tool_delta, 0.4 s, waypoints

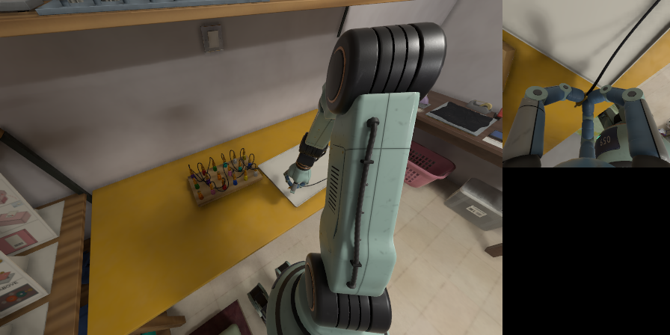R 185 627 428, -9 100 -1, 60 5 -80, 4, tips 0 -12 131, 7 7 131, -5 6 131. Base. Head -34 49. Camera 713, 0 75 66, 100 0 0

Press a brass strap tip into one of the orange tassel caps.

R405483442509503475496t500512492i486490487m512489487 B500500500 E505499
